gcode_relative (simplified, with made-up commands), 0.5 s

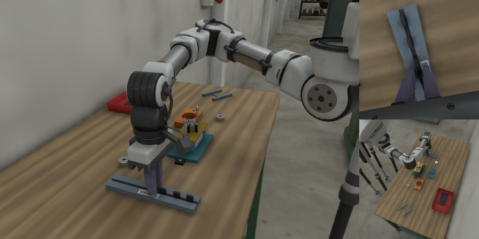R 574 220 911, 0 0 -100, 4 100 0, 15. Base. Camera 321 667 1316, 35 -83 -43, -92 -38 -2

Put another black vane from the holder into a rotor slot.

G91 G1 X-0.1 Y-0.8 Z-0.6 A0.0 B0.0 C0.0 S0.0
